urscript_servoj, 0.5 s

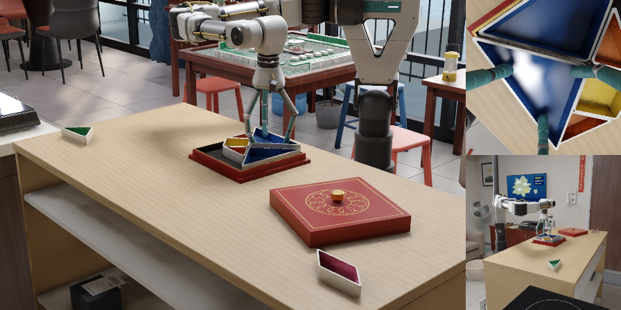R joints 77 67 -76 116 -94 95 -32, 413 -266 47, -2 -1 -100, -17 -99 1, 81, tips 0 -50 199, 39 23 199, -40 23 200. Torso joints 369. Base. Camera 2136 81 652, -91 -23 -35, -25 97 -1
servoj([1.3512, 1.1707, -1.3204, 2.0233, -1.6473, 1.6528, -0.5636])
rq_move(137)
set_thumb([0.000, -0.050, 0.199])
set_index([0.039, 0.023, 0.199])
set_middle([-0.040, 0.023, 0.200])
set_torso([0.369])
set_base([0.000, 0.000, 0.0000])

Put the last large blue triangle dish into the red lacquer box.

servoj([1.3314, 1.1712, -1.3294, 2.0201, -1.6664, 1.6311, -0.5675])
rq_move(86)
set_thumb([0.000, -0.057, 0.199])
set_index([0.066, 0.038, 0.198])
set_middle([-0.056, 0.021, 0.200])
